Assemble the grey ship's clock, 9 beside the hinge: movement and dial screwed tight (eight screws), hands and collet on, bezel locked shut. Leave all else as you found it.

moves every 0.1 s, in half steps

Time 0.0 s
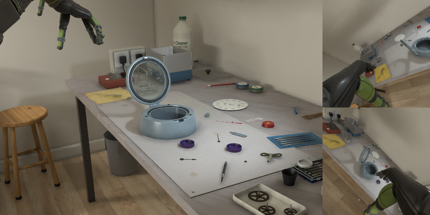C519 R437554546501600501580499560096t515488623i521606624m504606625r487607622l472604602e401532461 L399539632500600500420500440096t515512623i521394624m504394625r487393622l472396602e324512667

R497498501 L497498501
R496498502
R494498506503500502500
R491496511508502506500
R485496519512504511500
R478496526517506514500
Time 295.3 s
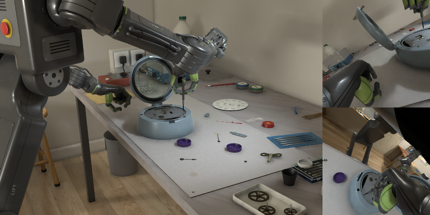C519 R515609582489599499405489472000t518536606i520553608m506545562r490543556l478542551e518561522 L458636625537593499421531447003t517466607i518440607m506457574r490460566l479461559e353568631

R497496493500414500500t501510495i502490494e504430573
R499496494500446500500t501511494i500489492
Rt502512493i501488491
Rt501511495i502490493
R499500497500500500500t501507497i502493496
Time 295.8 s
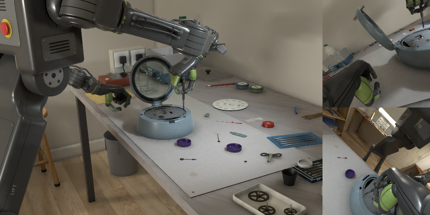C519 R515609581490599496418489443000t518536606i520553608m506545562r490543556l478542551e518552531 L458636625537593499421531447003t517466607i518440607m506457574r490460566l479461559e353568631

Rt501505497i501494496
hold
hold
R496506499t501506498e498494506
R496512502e496494509
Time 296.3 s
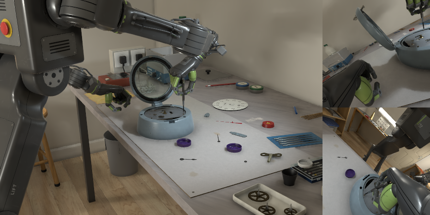C519 R514610581490599495419489443000t518535606i519553608m506545562r490543556l478542551e518552532 L458636625537593499421531447003t517466607i518440607m506457574r490460566l479461559e353568631

R497508501e498494511
R498504499e499494504
R499504497t501506497
Rt501508497i501493496
R499504497t501509496i502492495
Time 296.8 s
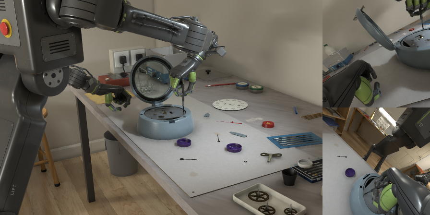C519 R514611582490599496419489443000t518535606i519553608m506545562r490543556l478542551e518551533 L458636625537593499421531447003t517466607i518440607m506457574r490460566l479461559e353568631

Rt501510495i502491494
Rt501511495i500489493
Rt502512494i499488492
hold
hold
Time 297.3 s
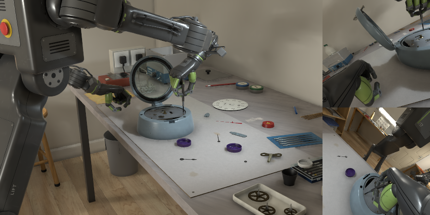C519 R514611582490599495419489443000t518536606i519553608m506545562r490543556l478542551e518551533 L458636625537593499421531447003t517466607i518440607m506457574r490460566l479461559e353568631

hold
hold
R499502497500542500500
R499502497501586498500
R503500495500606500500
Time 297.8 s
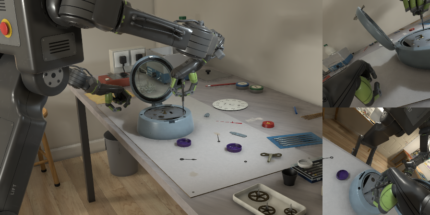C519 R514611582490600500403490479000t518536606i519553608m506545562r490543556l478542551e521553525 L458636625537593499421531447003t517466607i518440607m506457574r490460566l479461559e353568631

R503500495500608500500e528510386
R502498497502606501500
R501498496502606501500 L498498499
R501498496500606500500
R499498497500602500500
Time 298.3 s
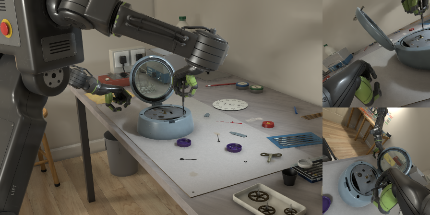C519 R516611582495600508429491569000t518536606i519553608m506545562r490543556l478542551e525554494 L458636624537593499421531447003t517466607i518440607m506457574r490460566l479461559e353568631

R499496497502588501500e501476426
R499496497503574499500
R498496499503564499500
R494498498502562501500e490510472
R494498498500562500500e479538477
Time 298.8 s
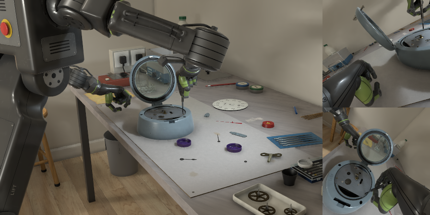C519 R516611582501599510486490599000t518536606i519553608m506545562r490543556l478542551e525550480 L458636625537593499421531447003t517466607i518440607m506457574r490460566l479461559e353568631

R497496498500564500500e471556483
R498498499500570500500e461574493
R500500500499586497500
R501498498499600497500
R500496500501608498500
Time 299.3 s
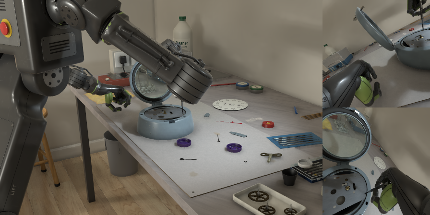C519 R516611581508599507559490580000t518536606i519553608m506545562r490543556l478542551e515569481 L458636624537593499421531447003t517466607i518440607m506457574r490460566l479461559e353568631

R500498500499592497500
R497498501499550497500
R498498499498516499500
Rt500511494i502489493
Rt500507496i501492495
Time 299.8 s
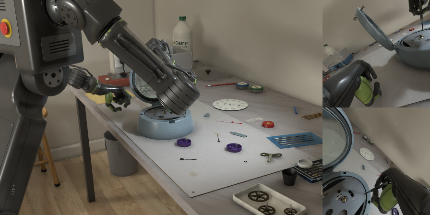C519 R516611581510599505582489556000t518536606i519553608m506545562r490543556l478542551e508579491 L458636625537593499421531447003t517466607i518440607m506457574r490460566l479461559e353568631

Rt500505498i501494497
hold
R497496501
R498488499
R498484499
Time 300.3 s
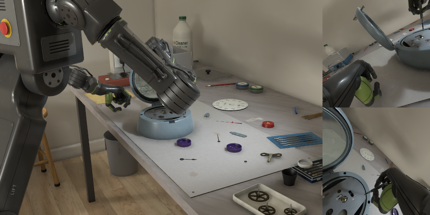C519 R516610582510599504582489556000t518535606i519553608m506545562r490543556l478542551e508579491 L458636625537593499421531447003t517466607i518440607m506457574r490460566l479461559e353568631

hold
hold
hold
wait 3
R500500500501462498500
R500502500501424498500
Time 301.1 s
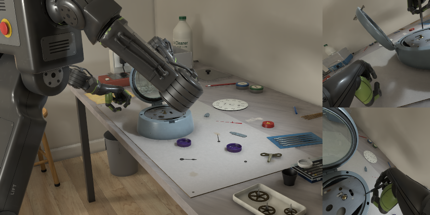C519 R516610582510599506570489571000t518535606i519553608m506545562r490543556l478542551e510577489 L458636625537593499421531447003t517466607i518440607m506457574r490460566l479461559e353568631

R501500496500410500500t501506497i501494496
R499498497502410501500t501508496i501493495
R500496500502418501500t501509496i501492495
R500494500502424501500t501510495i501490494e537432488
R500494500502428501500t502511494i503489493
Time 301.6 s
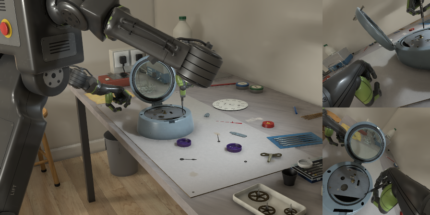C519 R516610582503599510500490599000t518536606i521553608m506545562r490543556l478542551e520559478 L458636625537593499421531447003t517466607i518440607m506457574r490460566l479461559e353568631

R503496499502432501500t502512494i502488492
R500496500502434501500
R499496502502430501500
R497496501502424501500
R494496501502440501500
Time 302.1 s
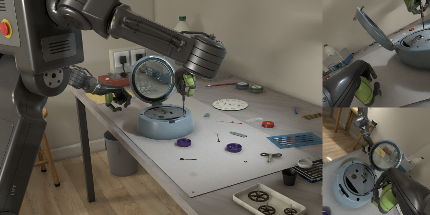C519 R516610582495599510440489579000t518536606i519553608m506545562r490543556l478542551e524556485 L458636625537593499421531447003t517466607i518440607m506457574r490460566l479461559e353568631

R494498501502470501500
Rt501511494i502490493
Rt501507497i501494496
Rt501505497i501495496
hold
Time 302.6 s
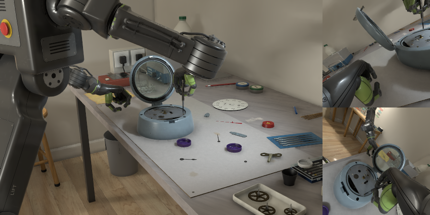C519 R516610582494599510434488575000t518536606i519553608m506545562r490543556l478542551e524557488 L458636624537593499421531447003t517466607i518440607m506457574r490460566l479461559e353568631

hold
hold
R497502501
R497504501
hold
hold
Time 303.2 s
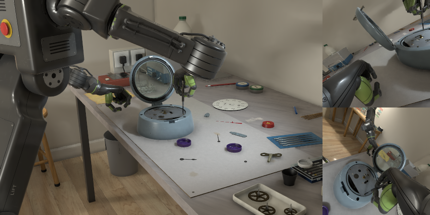C519 R516611582494599510434489575000t518535606i519553608m506545562r490543556l478542551e523557489 L458636625537593499421531447003t517466607i518440607m506457574r490460566l479461559e353568631

hold
R500500500
hold
R498500499
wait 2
R498500499501532496500i501495497
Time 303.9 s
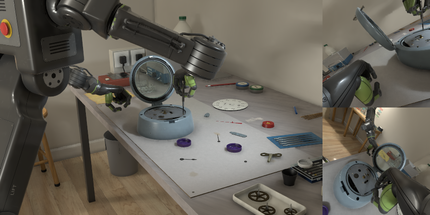C519 R516611583495599510437489577000t518535606i519553607m506545562r490543556l478542551e523557489 L458636625537593499421531447003t517466607i518440607m506457574r490460566l479461559e353568631

R499500497500564493500
R496498495501572496500t500507498i501493497
R495498497503570499500t501509497i502492496m500500501e483516464
R497500498503572499500t501510496i502490495e472544474
R498500499500574500500t501511494i502489493
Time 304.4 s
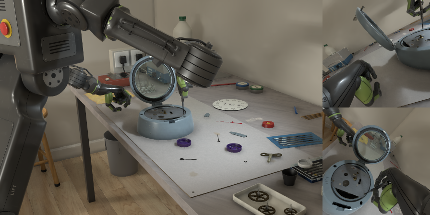C519 R516611582505599511498489599000t518536606i520553608m506545563r490543556l478542551e520559478 L458636624537593499421531447003t517466607i518440607m506457574r490460566l479461559e353568631

R498500499498576499500t501512494i501488492
R500500500498576499500t502512494
R498500499501576498500
R499500497499576497500
R499500497498576499500
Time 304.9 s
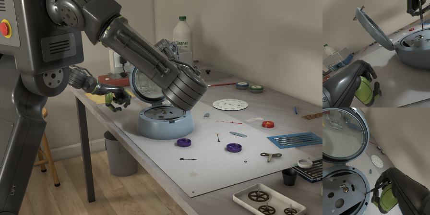C519 R516611582511599506563489577000t517536606i519554608m506545563r490543556l478542551e512574483 L458636625537593499421531447003t517466607i518440607m506457574r490460566l479461559e353568631

R498500499498572499500
R497500498498546499500
R497500498498518499500
R499500497498504499500
Rt502509495i502491494m500500499
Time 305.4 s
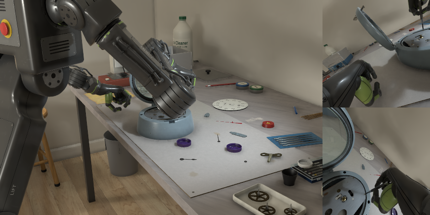C519 R516611581512599502582489556000t517536606i519554608m506545563r490543556l478542551e505582492 L458636625537593499421531447003t517466607i518440607m506457574r490460566l479461559e353568631

Rt501505498i501494497
hold
R498500499500502500500t501506497i501493496
R498500499500518500500t502508496i502492495
R498502499500536500500t502509495i502491494m500500501
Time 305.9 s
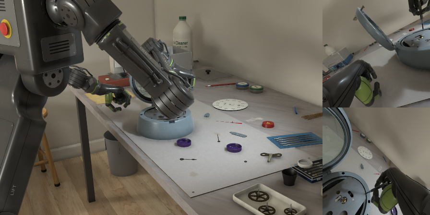C519 R516611581512599501586489549000t518536606i520553608m506545562r490543556l478542551e504583494 L458636625537593499421531447003t517466607i518440607m506457574r490460566l479461559e353568631

R498502499500544500500t502510495i502490494
R498502499498544499500t501511495i501488493
R498502499498530499500t501512494i501488492
hold
R501502496
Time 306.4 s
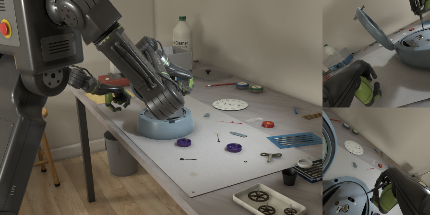C519 R516611582512599498596489525000t518536606i520553608m506545563r490543556l478542551e499588503 L458636625537593499421531447003t517466607i518440607m506457574r490460566l479461559e353568631

hold
hold
hold
R499496497
R499492497500494500500
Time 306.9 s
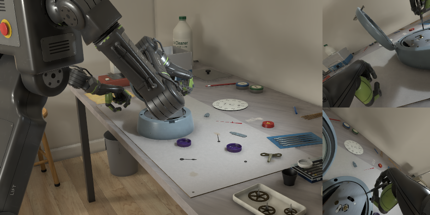C519 R516611581512599498596489526000t518536606i520553608m506545563r490543556l478542551e499588503 L458636625537593499421531447003t517466607i518440607m506457574r490460566l479461559e353568631

R503492499500458500500t502510495i502489493
R503494499500418500500t501506497i500493496m500500499e552454415
R501496496502400501500
R499496497501396503500t501507497
R498496499501396503500t501508496i502491495
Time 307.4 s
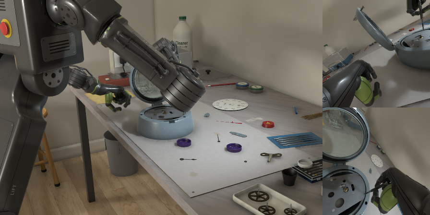C519 R516611582510599505549490586000t518536606i519553608m506545562r490543556l478542551e511575484 L458636624537593499421531447003t517466607i518440607m506457574r490460566l479461559e353568631

R500494500502400501500t501510495i502490494
R500494500503412502500t502512494i503489493
R500494500503424502500i502488492e537434496
R500496500503430502500
R502496501502430501500
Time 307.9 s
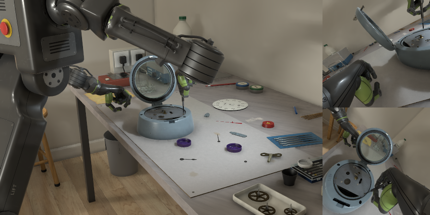C519 R516611582503599511476490597000t518536606i519553608m506545562r490543556l478542551e521557479 L458636625537593499421531447003t517466607i518440607m506457574r490460566l479461559e353568631

R499496502502428501500
R497496501502426501500
R497496501502416501500
R494496501502402501500
R494498501502396501500
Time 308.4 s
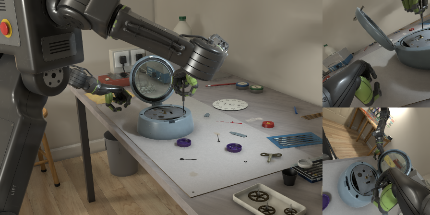C519 R515611582493599510414489550000t518536606i519553608m506545562r490543556l478542551e523559494 L458636624537593499421531447003t517466607i518440607m506457574r490460566l479461559e353568631

R494500501500396500500
R496498499498396499500e493482623
R494498498498396499500
R495498497499396497500e478472613
R495500497499404497500e479460597
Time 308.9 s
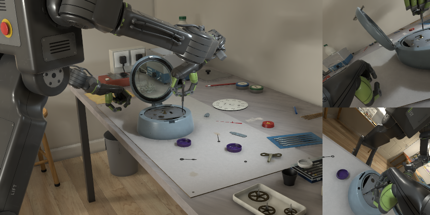C519 R514611582487599501410489458000t518536606i519553608m506545562r490543556l478542551e520555524 L458636625537593499421531447003t517466607i518440607m506457574r490460566l479461559e353568631

R499496497498440499500e489462560
R501492498498478499500
hold
Rt501508496i502492495
R499498497t501505498i501494497
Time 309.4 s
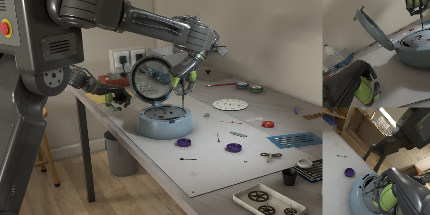C519 R514610582488599498419489443000t518536606i520553608m506545562r490543556l478542551e519550531 L458636624537593499421531447003t517466607i518440607m506457574r490460566l479461559e353568631

hold
Ri500494496
hold
hold
R499500497
R501504498501500503500
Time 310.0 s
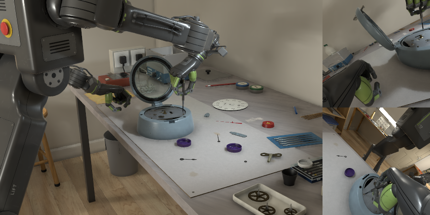C519 R514610582488599498419489443000t518535606i519553608m506545562r490543556l478542551e519551531 L458636625537593499421531447003t517466607i518440607m506457574r490460566l479461559e353568631

R501504498
R498502499
hold
hold
hold
R499500497500532500500
